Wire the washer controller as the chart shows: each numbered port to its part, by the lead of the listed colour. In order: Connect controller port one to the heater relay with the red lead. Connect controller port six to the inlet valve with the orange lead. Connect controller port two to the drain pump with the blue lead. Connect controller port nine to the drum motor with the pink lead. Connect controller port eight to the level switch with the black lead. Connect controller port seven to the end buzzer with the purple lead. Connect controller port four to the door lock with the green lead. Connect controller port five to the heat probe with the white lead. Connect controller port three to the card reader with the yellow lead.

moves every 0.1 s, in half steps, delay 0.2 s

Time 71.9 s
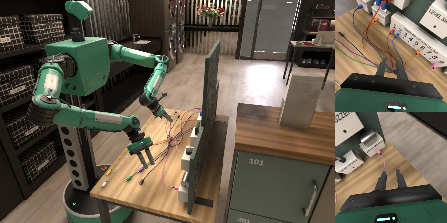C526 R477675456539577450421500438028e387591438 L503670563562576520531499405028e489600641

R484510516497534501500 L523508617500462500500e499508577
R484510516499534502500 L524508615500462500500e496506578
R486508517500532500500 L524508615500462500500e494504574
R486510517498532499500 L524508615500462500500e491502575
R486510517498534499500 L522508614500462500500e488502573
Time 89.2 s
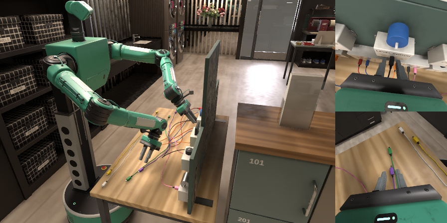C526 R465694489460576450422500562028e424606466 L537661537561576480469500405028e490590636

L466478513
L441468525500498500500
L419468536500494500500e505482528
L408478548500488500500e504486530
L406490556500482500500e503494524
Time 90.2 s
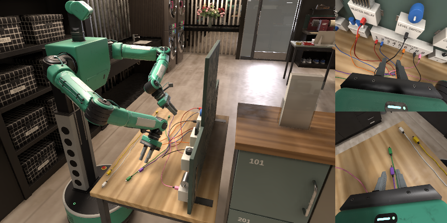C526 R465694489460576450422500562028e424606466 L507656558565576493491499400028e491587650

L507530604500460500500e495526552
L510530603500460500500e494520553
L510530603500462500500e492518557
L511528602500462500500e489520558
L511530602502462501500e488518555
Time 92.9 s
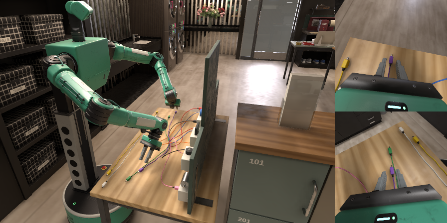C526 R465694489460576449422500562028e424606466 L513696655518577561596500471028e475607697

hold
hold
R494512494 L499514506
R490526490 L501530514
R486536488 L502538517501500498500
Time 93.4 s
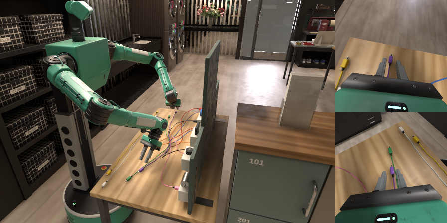C526 R465694489460576450422500562028e424606466 L513696654518577561596500471028e476607697

R486538488501500498500 L503538515
R490532490 L500532512e501512489
R493524492 L501524507
R495512497 L501512503
hold
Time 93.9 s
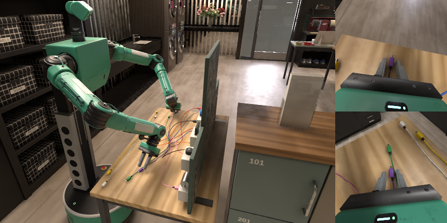C526 R463704486460577450422500563028e422611466 L514706658519576562596500471028e475611696

R498498499
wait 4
R498498499
hold
hold
R498498499500500500472 L497498501500500500472
hold
hold
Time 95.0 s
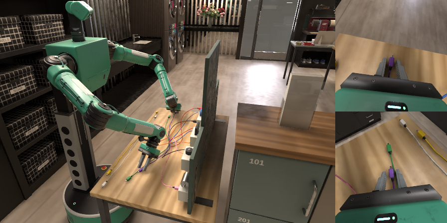C526 R462704486460577450422500562027e422611466 L514707659519576562596500471028e475611696

hold
hold
hold
R501470498500496500500 L499470493500504500500
R503442495500488500500 L500438487500508500500
R507422488500478500500 L499412477500512500500e507460513
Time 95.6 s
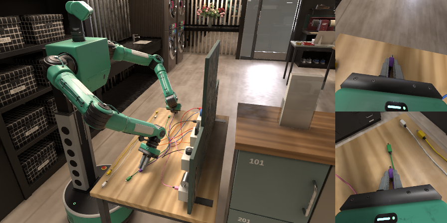C526 R463702486460577449421500562013e422610466 L514705658519576562595500470013e475611696

R508422481500470500500 L494404465500516500500e511456506
R512434477500466500500 L493416437500524500500e519468483
R512452477500464500500 L491442413503532499500e526484462
R514464478500464500500 L490466394503536499500e530498441
R516470479500464500500 L487478386500536500500e530502432
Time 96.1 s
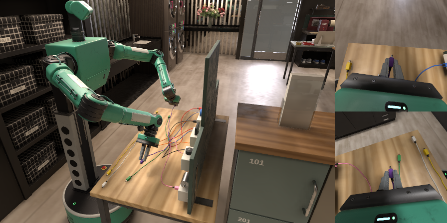C526 R466685481476577441407501538013e419597459 L514684645531576556588500452013e478602696

R516474479500462500500 L484482384500538500500e529502427
R513474480500462500500 L484482387500538500500e526500428
R513474480500462500500 L483484386500538500500e523500424
R515476481500464500500 L483484386500538500500e520502422
R515476481500464500500 L484484387500538500500e517498423
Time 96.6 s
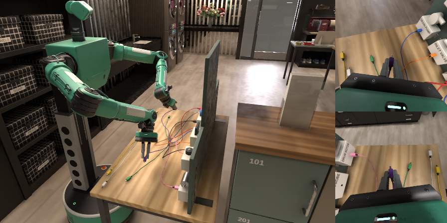C526 R470678476498577436400500504013e415589454 L510680614549576543566500425013e485602677

R514474483500462500500 L485484385500538500500e514496424
R514474483500462500500 L483484386500538500500e511494422
R515474485501462498500 L481482385499538502500e508492422
R515474485501464498500 L483482386497538501500e504492425
R515474485500462500500 L484482384498538499500e502492426
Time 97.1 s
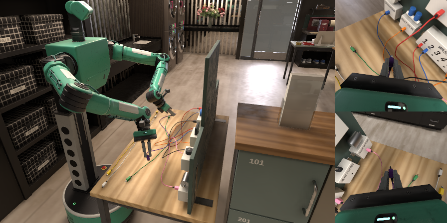C526 R475671471520577439405500469013e408581448 L506676583560576524536501407013e489600656

R515474485500462500500 L481484385500538500500e498492424
R515474485500462500500 L480484387500538500500e496490427
R514474487500464500500 L480482387500538500500e494488428
R514474487500464500500 L482484387500538500500e490492431
R516474488501462498500 L491494390497536501500e487498436
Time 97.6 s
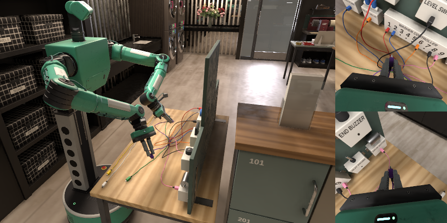C526 R479665466539577449421500439013e397575442 L502672552565576502501501400013e488597636

R516476488501462498500e450502479 L505508398497534501500e486502442
R520476488500462500500e455506482 L526528419500526500500
R525478484500462500500 L546546441500520500500
R537480482501462498500 L557558463497512501500
R549486481500464500500e489506496 L562564479497508501500
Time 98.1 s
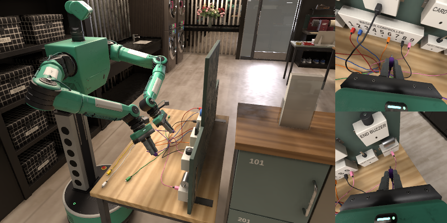C526 R485659462555577466447500415013e385573437 L506676527562577484475501403013e484599621

R564496478500474500500e519514506 L562564486
R574508477500482500500 L561562488500504500500
R571510479499488497500 L551550489
R554510484499492497500 L540540494498502499500
R528504495 L521520500
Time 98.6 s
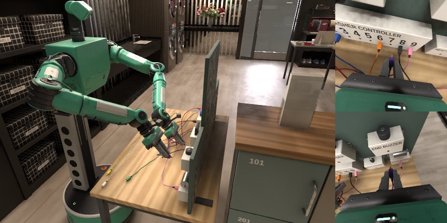C526 R502660455561577479468500405013e390574439 L522693521561577481470500405013e479609615

hold
hold
hold
R499498502
hold
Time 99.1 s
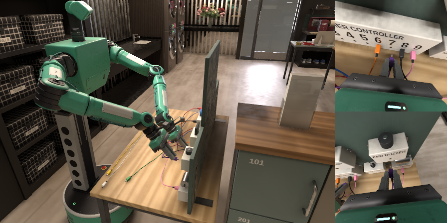C526 R506660454562576480469500405013e393575440 L524695520561576480469500405013e478611614

L501500503
R500498504499500502500 L500500504
hold
hold
hold
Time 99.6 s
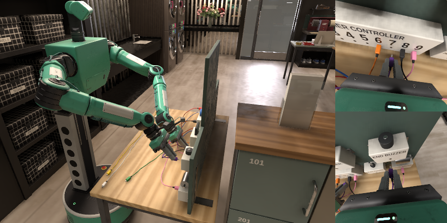C526 R506661455561577480469500405013e394575440 L524696520561576480469500405013e478611614

hold
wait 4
R508488493501500498500 L514492503501502498500e499492493
R519480485499500497500 L529488505499504497500e501490494
R523482487 L530490503
R519492494 L522496501
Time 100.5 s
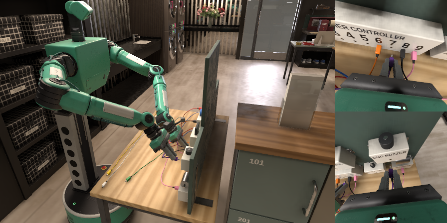C526 R508659453562576480469500405013e394574441 L527695520562576480468500405013e479610614

R517496498 L518498496
R519496494 L520496497
R522496494 L523496495
R525496491 L528498495
R524496493 L525498496
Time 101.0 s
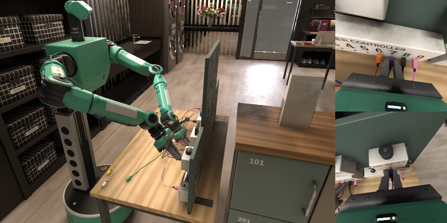C526 R511658451561577480469500405013e398574442 L531695520561577479468500405013e477611612

L517496498
R508496498 L510498499
R500496500 L504498502
R497496501 L500498504
R496496503 L498498504
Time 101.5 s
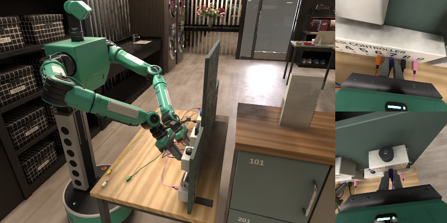C526 R513658451561577480469500405013e398574442 L532695519561576479468500405013e477611612

R496496503
hold
hold
R496496503500500500515 L500496504501500498515
hold
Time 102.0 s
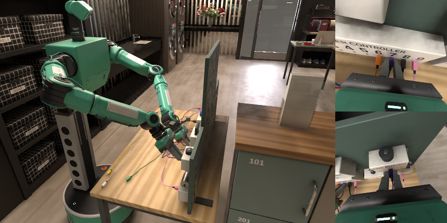C526 R513658451562576480469500405013e398574442 L532695519562576479468500405013e478611613

R496496503
hold
L496498503
hold
R485490507 L488488505
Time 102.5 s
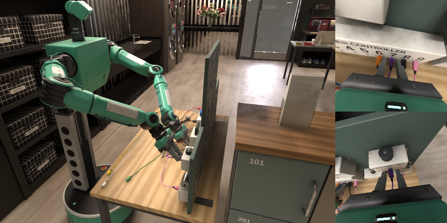C526 R512658451562576480469500405028e397574442 L532694520562575479468500405028e478611613

R462476516 L469468511e515478515
R435468524500504500500e453486481 L448448520500498500500e523466529
R412468532500514500500e444490478 L432434529500496500500e526460535
R404480534500524500500e448500483 L423432537499490502500e524460536
R409494533500532500500e466508488 L420436545499484502500e519466531
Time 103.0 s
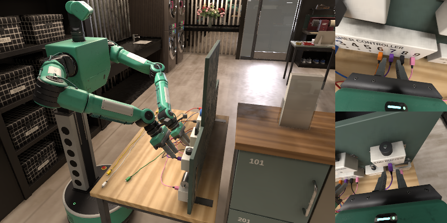C526 R502654454561576479467500406028e387572438 L525687522562576480468500405028e483604619

R424508527500536500500e489512496 L423442554500480500500e514474528
R442518518499538502500 L424448563500476500500e512478525
R456522515499540502500 L435460576500470500500
R463524514499540502500 L454476589500464500500
R468522512500538500500 L473490595500460500500
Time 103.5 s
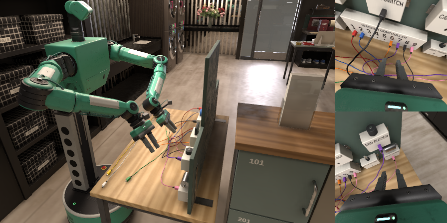C526 R482655460552576461440500420028e383574436 L504671536565576489485499401028e487597628

R471526511500538500500 L488504598500460500500e506510540
R472526510500538500500 L499514598502460501500
R472526510499538502500 L504516598502462501500
R469526511499538502500 L502516597500462500500e501520548
R471524511500538500500 L502516597500462500500e501514548
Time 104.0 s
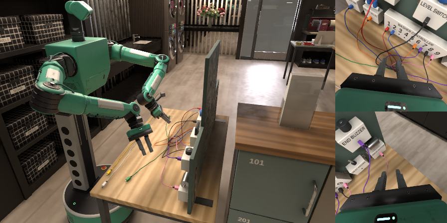C526 R474662463535576446415501447028e392580439 L500671560564576512519500402028e488600640

R471524511500538500500 L503516595500462500500
R471526511499538502500 L503516595500460500500
R473526512499538502500 L501514594500462500500
R473526512500538500500 L502516597500462500500e493514558
R471524511500538500500 L501516594500462500500e493510555
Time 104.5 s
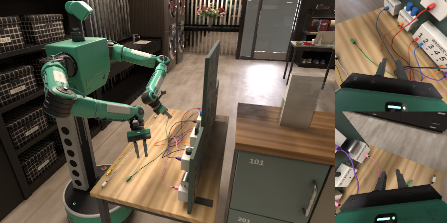C526 R467669465513576437402500480028e400586443 L501676585555576534552499415028e488605656

R470526513500538500500 L501514594500462500500e490510556
R472526514500538500500 L500514591500462500500e488512560
R470526513500538500500 L500516591500462500500e486512559
R469528515500538500500 L499516593500462500500e484510558
R472530514500538500500 L500516591500462500500e482508558
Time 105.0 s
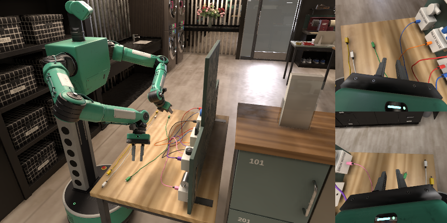C526 R460677468491577437401500515028e404593447 L501680610540576550578500438028e485608672

R471538516499538502500 L496528582500462500500e481514547
R471548516500538500500 L492544569500464500500
R474552513500534500500 L489552549500468500500
R478548511500526500500 L489550533500474500500
R485532507500518500500 L490536518500482500500
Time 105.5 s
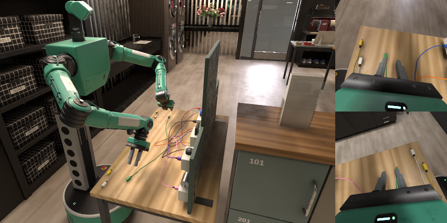C526 R452688472469577444413500549028e406603450 L501689631521576561595500468028e480613684

R491514504 L493514508
hold
L497498501
hold
hold
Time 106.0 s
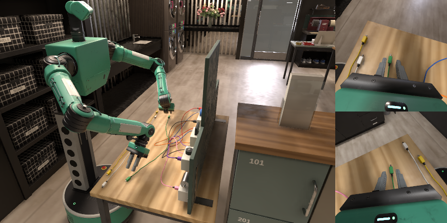C526 R450694473463577448418500558028e407606452 L499695634514576563598500479028e478616684

hold
R498498499 L496498498
hold
R496498498 L498498499
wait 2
R496512495 L500514509
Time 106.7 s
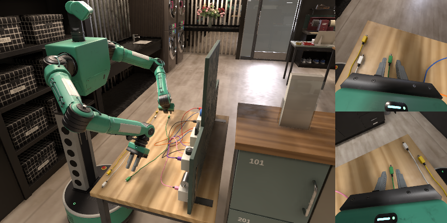C526 R450694473463577448418500558028e406606451 L499695634514576563598500479028e478616684

R492528489 L500530516
R489538487500502500500 L501540519e496510498
R489540487 L502540517
R491534488 L501534514
R492526493 L500526509
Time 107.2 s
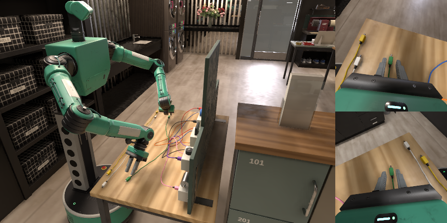C526 R448700470462577448419500558028e406609452 L500702637514576563598500479028e477618684

R496512498 L500512504
L499502502
hold
hold
R497498501500500500472 L497498501500500500472
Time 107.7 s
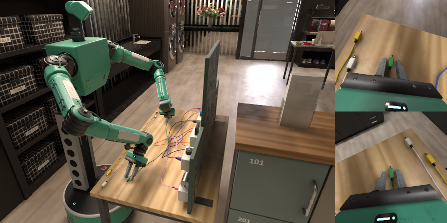C526 R447705469463577448419500558028e405611452 L500707639514576563598500479028e476620684

hold
hold
hold
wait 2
R506470497500494500500 L504478500500502500500
R516440495500488500500e506462489 L511454497500508500500
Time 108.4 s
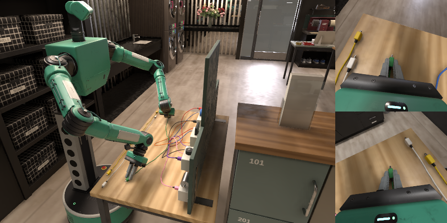C526 R447705469462577448419500558013e405611452 L500707639514576563598500479013e476620684

R529422502501478498500 L519434494500514500500
R535422508500470500500 L524428493500520500500e515454510
R541436516498464499500 L532432492500524500500
R542454523498462499500 L534446491500528500500
R542464527500460500500 L536460492500530500500
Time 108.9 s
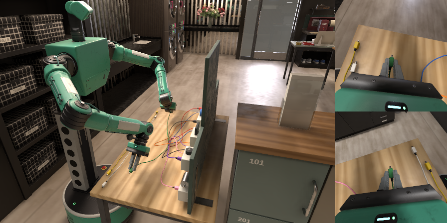C526 R455688470476577441408500539013e407600450 L506691637523577560594500465013e479610688

R542466527500462500500 L537466491500532500500
R543466530500462500500 L535468490500532500500
R541468534500462500500 L535468490500530500500
R541470538500462500500 L533470493501530498500
R542474544500462500500 L532472492500532500500e503470511
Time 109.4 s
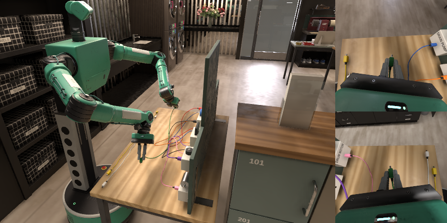C526 R467679478498577436400500504013e412594452 L516682634539577551580500439013e480603691

R545476556500460500500 L529472493500532500500
R544478565501460498500 L529470493500530500500
R544482579501460498500 L525474496500530500500
R542488589500462500500 L523474495500532500500
R543490596500462500500 L523474496500532500500
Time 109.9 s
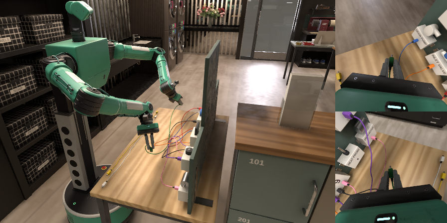C526 R478674491519577439404500471013e418591456 L524676632551577540561500421013e480597694

R546490600501460498500 L521476495498532499500
R545490602501460498500 L520476497498530499500e490478522
R543492601500462500500 L518474496500530500500e491476520
R542492598500462500500 L518476496500530500500e489476524
R543492601500460500500 L516476495500532500500
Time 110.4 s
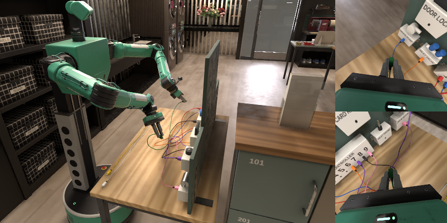C526 R492671521541576450423500437013e433589472 L531669631561577521533500406013e476590703

R543490601501460498500 L515476497500532500500
R544492599501462498500 L515478497500532500500
R551502594503462499500 L515478497500532500500
R560514583502464501500 L518476496500530500500
R566530550500470500500 L522478494500530500500
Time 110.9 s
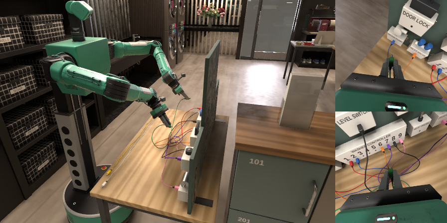C526 R504670548556576468450500413013e443589487 L536663631564577502504500400013e472585710

R573546521501478498500 L528482490500532500500
R571556495501488498500 L537486486500532500500e501486498
R567556482503492499500 L548492483500528500500e511484488
R565556476503494499500 L556502481500520500500
R564558474501496498500 L560508478500512500500
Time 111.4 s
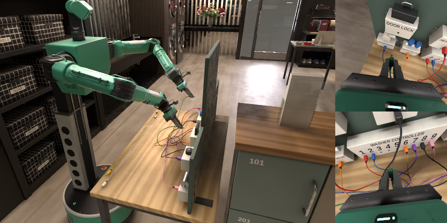C526 R523682554561576478466500406013e446595497 L545660628562577485477499403013e471581712

R555544478501496498500 L554506480501508498500
R537538482 L538508484
R518520487 L518502492498502499500
R503506495500500500500
hold
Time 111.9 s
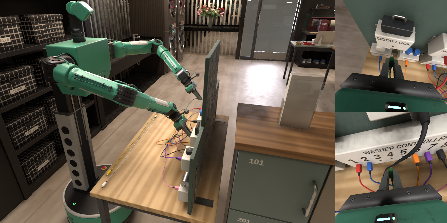C526 R536693549561576480469500405013e446604502 L558663624561577480470499405013e475582705

hold
hold
hold
L497498496
hold
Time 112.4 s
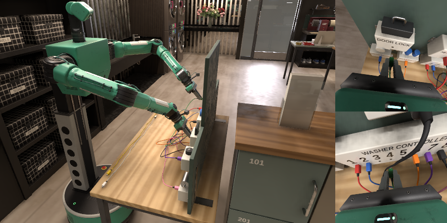C526 R536693549561576480469500405013e446604503 L558663624561576480470499405013e475582706

L496498498
hold
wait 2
R510496490 L511490497501502498500e508492486
R521492482 L525484496500502496500e512490482
R524492481 L529488493
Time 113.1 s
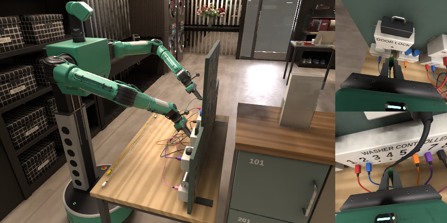C526 R537693549561576480469500405013e446603503 L559662623561576480469499405013e476582705

R518498487 L520496493
R519492490 L520492493
R518500492 L515496493
R524500490499500497500 L521496491
R526500489 L524496490
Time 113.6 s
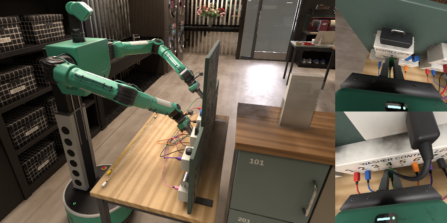C526 R542692546561577480469500405013e447604504 L564661622562576479469500405013e478581701

R524500490 L523496492
R518498492
R512498495 L506496497
R504500497 L499496497
R499500497 L496496500
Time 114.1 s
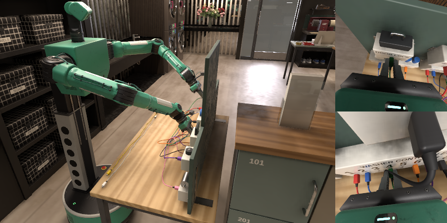C526 R543692546560577480469500405013e447604506 L565661622561576479469500405013e479581700

R498500499 L494496499
L494496499
hold
hold
R499498497500500500515 L494496499500500500515
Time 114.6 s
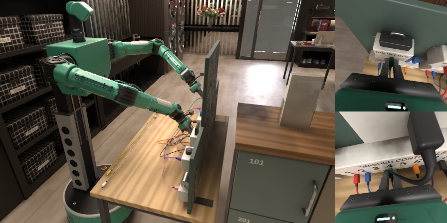C526 R543692546561576480469500405013e447604504 L565661622562575479469500405013e478581701

hold
hold
hold
R497500501
hold
